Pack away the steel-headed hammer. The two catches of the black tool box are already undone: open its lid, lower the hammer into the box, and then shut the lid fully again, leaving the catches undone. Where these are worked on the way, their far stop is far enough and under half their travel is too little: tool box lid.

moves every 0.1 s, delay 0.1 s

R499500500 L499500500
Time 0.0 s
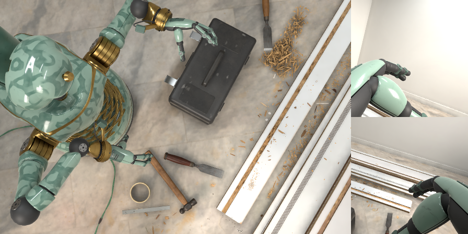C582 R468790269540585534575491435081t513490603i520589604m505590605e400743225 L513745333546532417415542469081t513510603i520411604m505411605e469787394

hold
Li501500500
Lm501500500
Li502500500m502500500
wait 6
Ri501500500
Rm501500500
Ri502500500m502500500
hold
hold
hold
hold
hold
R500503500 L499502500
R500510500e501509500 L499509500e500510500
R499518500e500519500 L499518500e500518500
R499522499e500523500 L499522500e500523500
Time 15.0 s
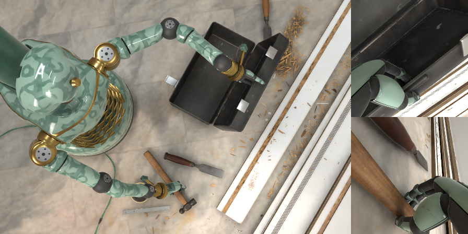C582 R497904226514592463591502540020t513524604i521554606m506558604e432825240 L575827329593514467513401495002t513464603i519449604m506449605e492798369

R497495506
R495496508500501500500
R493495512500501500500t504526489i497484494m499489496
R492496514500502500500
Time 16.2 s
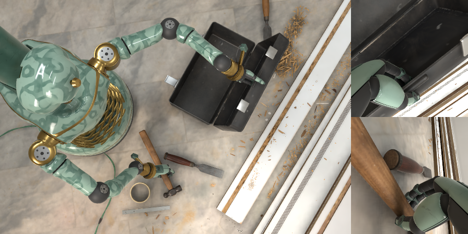C582 R482901246505592460598504521020t513524604i521555606m506558605e432818232 L575827329593514467513401495002t513464603i519449604m506449605e492798369

R484500522500515501500e501511510 Lt500489496i500503499
R485500522500517502500
R487499522499517502500
R489499522499518502500
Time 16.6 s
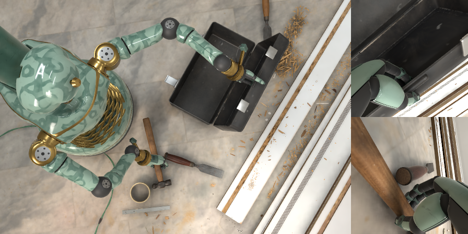C582 R476901255495591460600506500020t514524604i521555606m505558605e432821236 L575827329593514467513401495002t513464603i519449604m506449605e492798369

R490500520500518501500
R491500519500517501500
R492500517500515501500
R493501514500513501500
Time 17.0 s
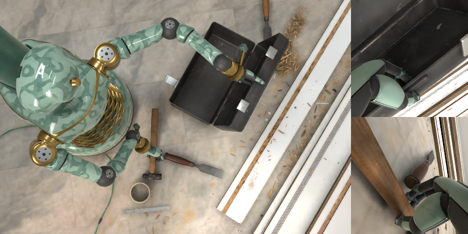C582 R472901263482591462596508474020t514524604i521555606m505558604e435825245 L575827329593514467513401495002t513464603i519449604m506449605e492798369

R494503511500511500500
R495504509500509500500
Rt504525490i497483494
hold
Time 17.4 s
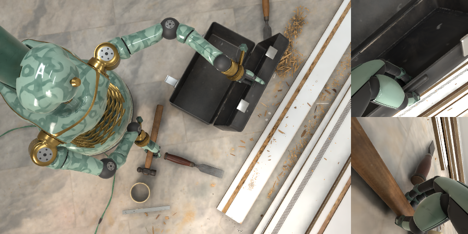C582 R469903268476591465591509460020t514524604i521555606m505558604e435829252 L575827329593514467513401495002t513464603i519449604m506449605e492798369

hold
R500501500t501513496i498491497m500495498 L499503502t500494498i500501499m499503499
R500502500t499500500i499500500m500500501 L499505503499499499500t499500500i500501500m500501500
Rt499499500i500502500m500502500 L498504503t500501500i500498500m500498500
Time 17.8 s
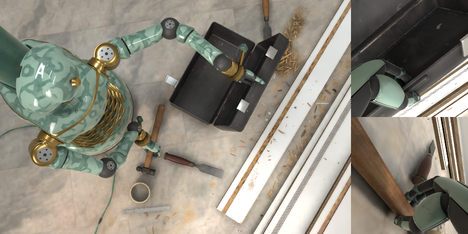C582 R469903268476591465591509460021t514522604i521555606m505558604e435829252 L575828329594514467513401496004t513467604i519450603m506449605e492798369

Rt500499500i500503500m500503500 L496503504t500501499i500496500m501497500
R499499499t500498499i500505500m500504500 L494501505t501501499i500495500m500495500
R499497500t500493500i500511500m500508501 L490499506t501509499i500491501m500492500
R499492500t499490500i499513500m500509501 L485497509t501520500i501483502m500485501
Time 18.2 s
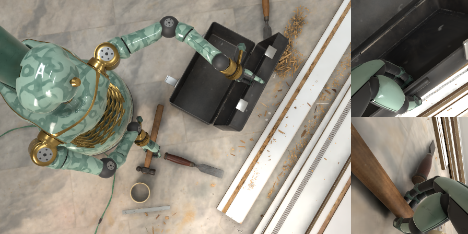C582 R469903268476591465591509460031t514519604i521560606m505563605e435829252 L573828330594514468513401496016t513473604i519444604m506444605e491798372

R499485500t499492500i499508499m500505500e501496493 L481495510t501529499i501479502m500482501
R500476499i499503500m500501500 L477494510502502500500i501486501
R502469496 L474495507503504499500t500508500i500496500
R502468490500498500500 L473501498506509498500t499499500
